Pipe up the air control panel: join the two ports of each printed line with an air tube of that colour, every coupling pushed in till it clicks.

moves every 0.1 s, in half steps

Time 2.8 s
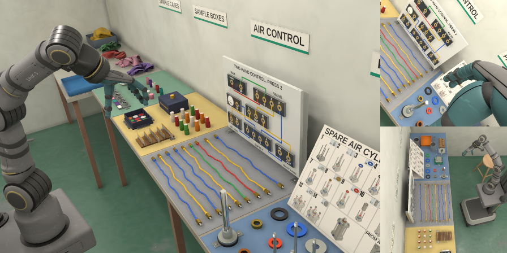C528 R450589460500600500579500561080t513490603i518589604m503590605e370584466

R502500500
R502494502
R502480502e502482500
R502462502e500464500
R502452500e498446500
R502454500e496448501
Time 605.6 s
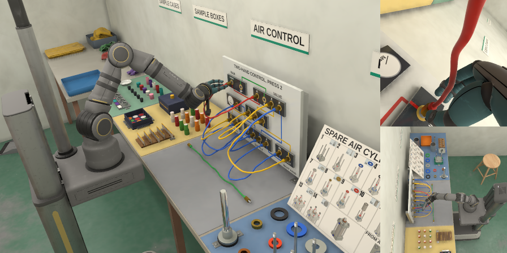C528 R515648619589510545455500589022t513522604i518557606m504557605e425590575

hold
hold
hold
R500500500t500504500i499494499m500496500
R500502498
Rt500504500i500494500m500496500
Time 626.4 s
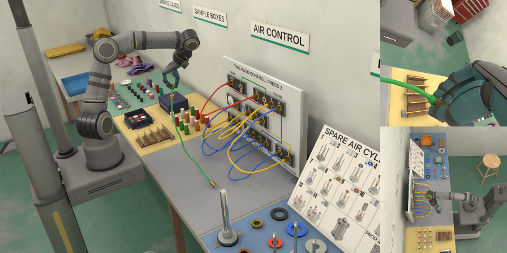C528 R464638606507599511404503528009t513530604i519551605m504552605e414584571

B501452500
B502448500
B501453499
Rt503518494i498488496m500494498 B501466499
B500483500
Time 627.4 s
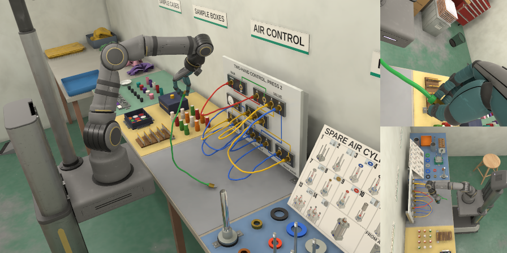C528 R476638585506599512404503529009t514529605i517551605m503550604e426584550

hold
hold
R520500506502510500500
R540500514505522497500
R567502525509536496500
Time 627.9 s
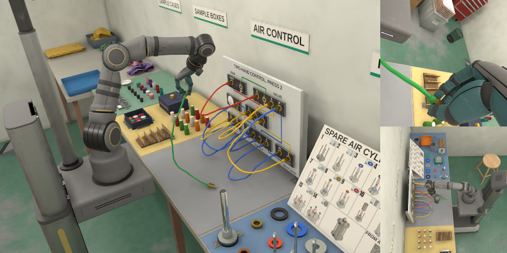C528 R479638587508599513406503535009t514529605i517551605m503550604e427584551

R584502531513546493500
R596504537513552493500t501518493
R602504540515556493500
R607506543515560493500
R610508544515560493500
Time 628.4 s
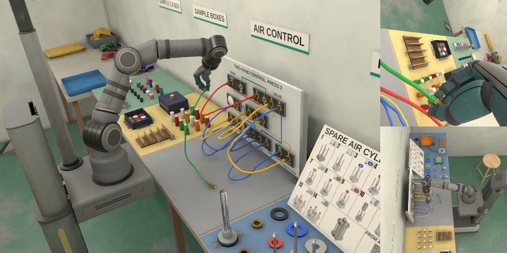C528 R499639595518597517426502567009t513529605i517551605m503551604e435590555

R612512548513558493500
R611516550511554494500
R600520546507546494500
R582518540505536495500
R552512526503524495500
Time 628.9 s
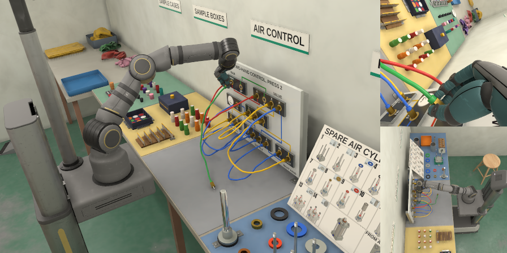C528 R519642604526595514451500587009t513529605i517551605m503551605e446600558

R527506513
hold
hold
Rt500518493i500489496
hold
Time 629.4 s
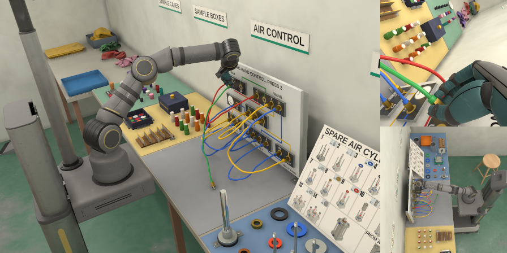C528 R521643605528595514455500589009t513529605i517551605m503551605e447601558

hold
hold
R500496498
hold
hold
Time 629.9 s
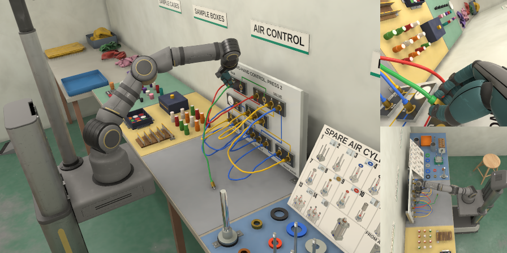C528 R521642605528595514455500589009t513530605i518551605m503551605e447601558

hold
hold
R507512496
R515526495500498502500
R523540495
R526540497500496502500
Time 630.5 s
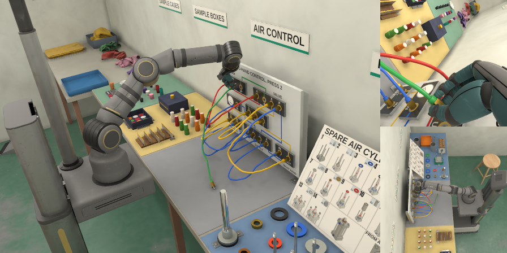C528 R523645605527595514454500589009t513530605i518551605m503551605e449603558

R529528502500498500500
R530514506
R522504508
hold
hold
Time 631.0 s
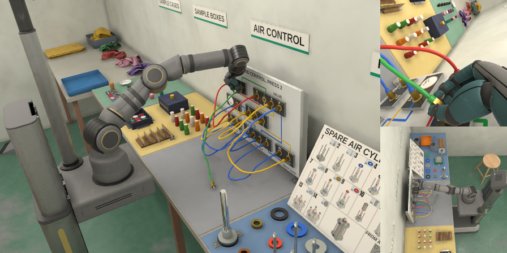C528 R527649606527595514453500588008t513530605i518551605m503551605e455609557

hold
hold
Rt499516493m501496498
R504494499t499514495i499491497m501497499
R504492497t499512495i499492497m501498499
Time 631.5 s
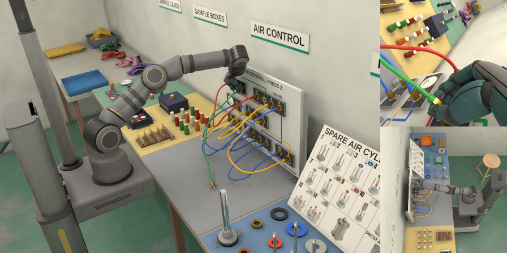C528 R527649606527595514453500588009t514530605i518551605m504551605e455609557

R502488498t498511496i499493498
R502486498t498510496i500494498m500498499
R500484500t498509497
R500486500t498508497i500494498
R500486500
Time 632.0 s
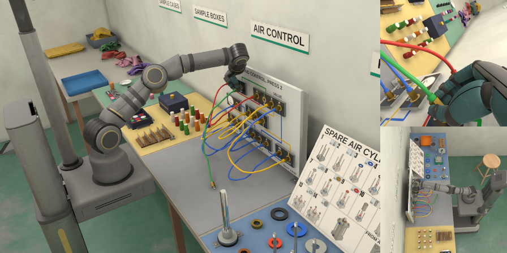C528 R527647606527595514453500588009t514530604i518551605m504552605e455609556

hold
Rt498508498i500495499m500498499
hold
Rt498507498
hold
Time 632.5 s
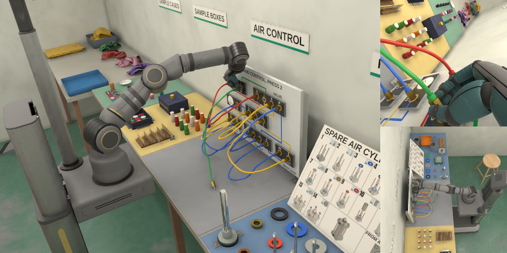C528 R527646606527595514453500588010t513529604i518552606m504552605e455609556

hold
Rt499515494i499490496m500495498
R502498500t501526488i499483492m500491496
Rt503531483i499479490m500489495
hold
R504496499t503531483i499479490m500489495
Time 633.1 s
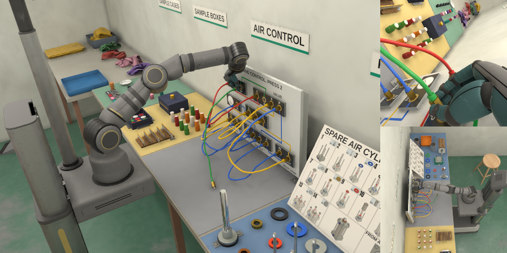C528 R527647606527595514453500588007t513531604i517551605m504551605e455609556

hold
R506496499
R506498501
R507498503
R509498502
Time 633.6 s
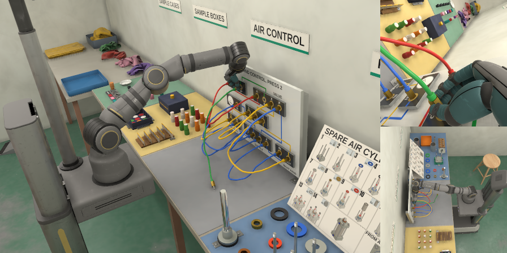C528 R528646606527595514453500588007t513531604i519550605m505551605e456610556

R509498504
hold
R509500504
R511500502
hold
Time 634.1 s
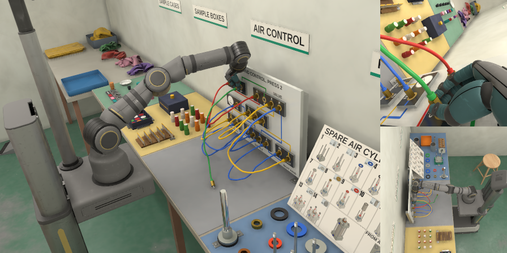C528 R529646606527595514453500588007t514531604i519551605m505551605e458612555

R508498500
hold
hold
hold
R504500499t501524489i498484493m499491496
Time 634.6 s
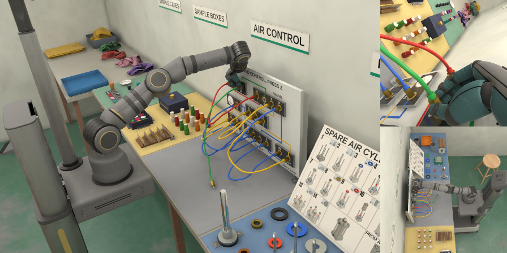C528 R529646606527595514453500588007t514531604i519551605m505551605e458612555

R500500498t500508497i499494498m500497499
Rt500499500i500501500m500501500
Rt500499500m501501500
Rt500499500i500502500m500502500
R500498498502500498500t500498500i500502500m500502500
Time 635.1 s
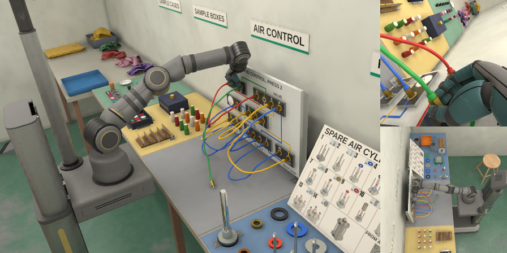C528 R529646606527595515453500588012t514529604i519553605m505554605e457611555

R495500497503500485500t500493500i500505500m500505500
R491500496508498468500t499493500m499505500
R485502495510498453500t499495500i499503500m499503500
R480504492512496442500i499500500m499499500
R478506490512496438500
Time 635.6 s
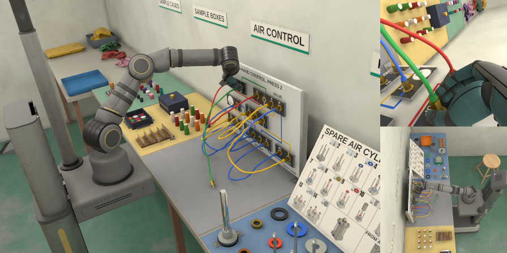C528 R528646606547586520453505588023t513522604i518558605m504558605e444599559

R478508490511494436500
R479510490511494436500
R483512489511492436500
R485512489509490437500e457466472
R486512491509486437500e471476478
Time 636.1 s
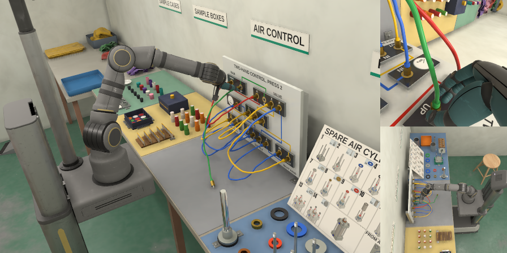C528 R525647604580552531454519587022t513522604i518557605m504556605e430587553

R488510492509486435500e481486486
R490510492509486437500e492492493
R494508491506488441500
R494506493506488450500
R497504495503492467500
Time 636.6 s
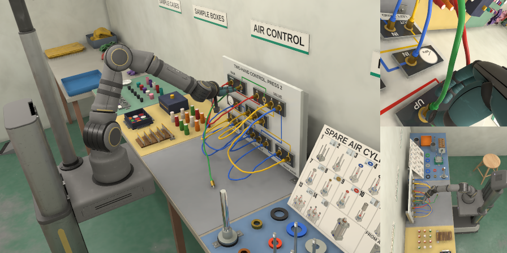C528 R523648603590515541456533584022t513522604i518557605m504556605e428586552

hold
hold
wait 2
R502500500t500504500i500495500m500495500
R502502500500500498500
Rt500504500i500494500m500495500
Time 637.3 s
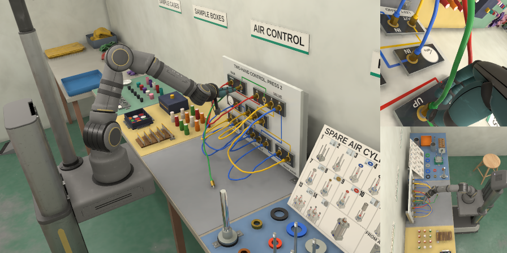C528 R523648603590510542457534584016t513524604i518554606m504553605e429586553

Rt500504500i500494500m500495500
Rm500496500
Rt500503500
Rt500504500
R504498499t500505498i500495498m500498499
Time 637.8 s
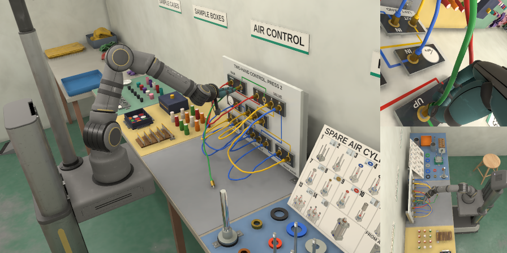C528 R523648603590509542457535584006t513529604i518548606m504548605e429586553

R506498501t500501500i500499500m500499500
R511498502t500504499i500496499m500498499
R515498505t501513495i499491496m500496498
R518498506t501508498i499494498m500498499
R522498508t500504499i499496499
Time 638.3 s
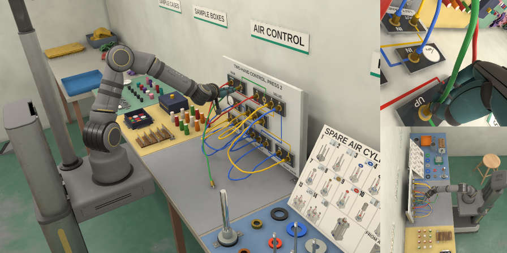C528 R524648604590510542457535583000t513533603i518546605m504546604e429587554

R524498509
R529498510
R529498510
Ri500494498
R523500503t501509498i500494498
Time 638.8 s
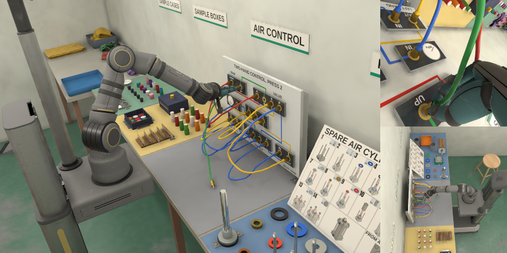C528 R525647605590509543457535583003t513529604i517546606m504545602e430588555

Rt501510497i500494497m500500502
Rt501511496i499493497
hold
Rt501514495i499493497m500499501
Rt501515495i500492497m500499502
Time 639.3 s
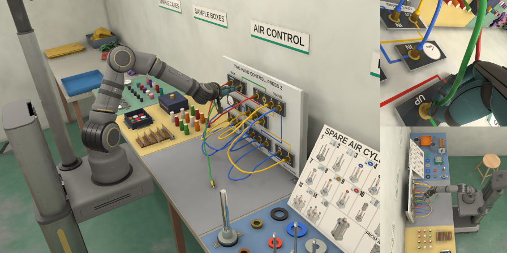C528 R525647605590509543457535583003t513529604i517545605m504544602e431588555

R519502502t501516495i500491497
Rt501517494i499491496
Rt501518494i499491496m500498501
R523502503t502519493i499490496
R526502505t502520492i499489495
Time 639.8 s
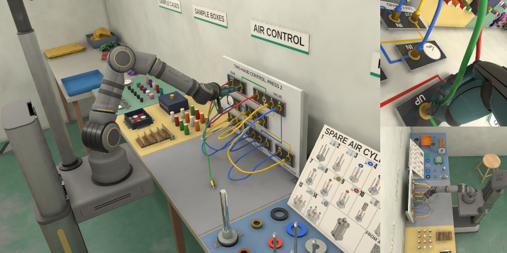C528 R525648605590509543457535583002t513530604i519544605m503544601e431588555

R528502506
Rt502521491i498489494m500497500
Rt502522491i499488494
Rt502523490i499487494m501496501
Rt502524490i499486494
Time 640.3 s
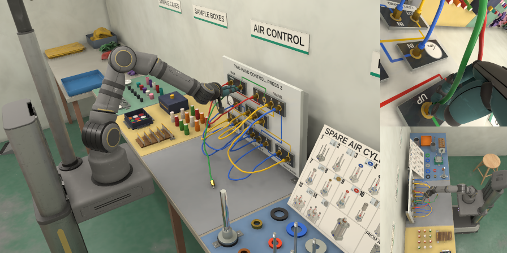C528 R526648605590509543457535583001t514530604i519543604m503544601e431589556

hold
R519502502m500496500
R512502499t501517493i499493496m500500501
R503502495t500503498i500503499m500507503
R497502495t499493500i500511500m500512503
R490502492t499491501i500511501m500512504
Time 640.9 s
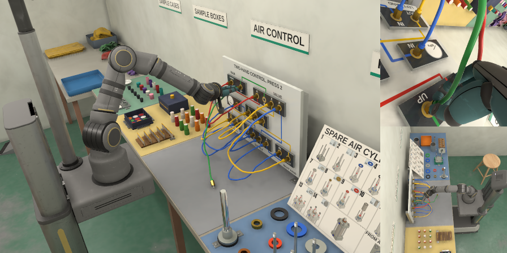C528 R526648605590509542457535584005t513530604i518549605m503547602e431588555

R486502491t499490501i500510501m500513504
R483498489t500495500i500504500m500505501
R483500489t500498500i500501500m500501500
R488500492i500499500
R493500495m500499500
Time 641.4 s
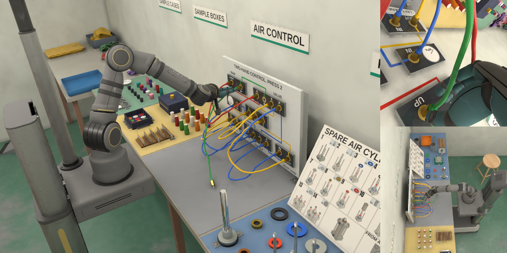C528 R523648603590509542457535584023t513521604i518557605m503558606e429586553

hold
Rt500501500
hold
hold
R484484491495500515500
R466470483488500531500
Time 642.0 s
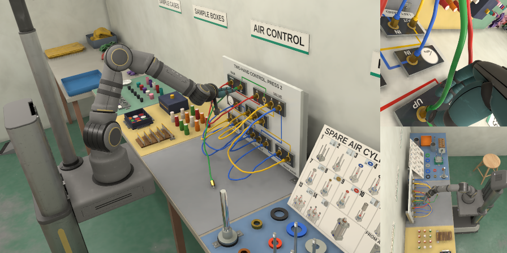C528 R521647602590513542456534583022t513522605i518557605m503557606e428585552

R449456472482504549500
R443452461479508557500
R446458456483518563500
R453464451485526564500
R461474449489534566500
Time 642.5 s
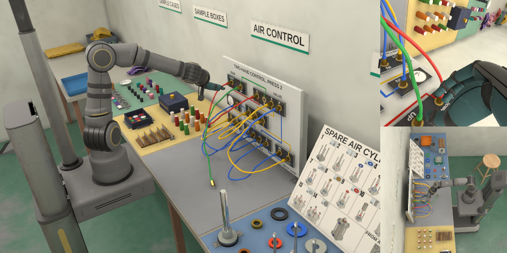C528 R510640594580552530452525584022t513522604i518557605m503557606e419577536

R467482450491538565500
R469486449493540565500
R469490451493540563500
R469490449493542563500
R471494449495542562500
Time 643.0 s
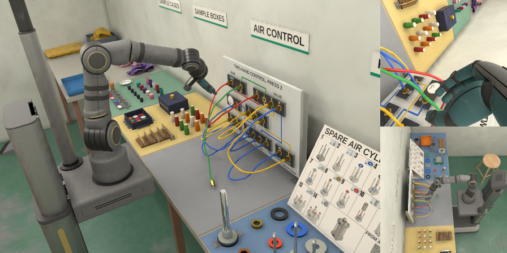C528 R502638583555583508468512594022t513522604i518557605m503557606e417576529

R473502449496546560500
R476514446499550555500
R480530445502554551500
R486544442507560543500
R492560442509564535500
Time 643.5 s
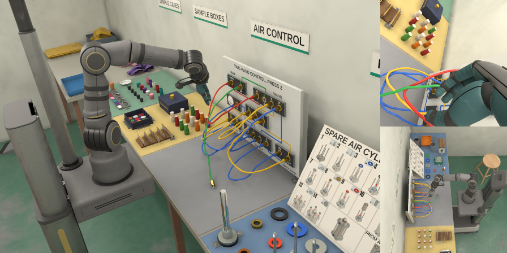C528 R497642573524597496497505600022t513522604i518557605m503557606e417576528

R496572442512566528500
R498582443513568522500
R500588443512570518500
R500594443509572514500
R500598441509572512500
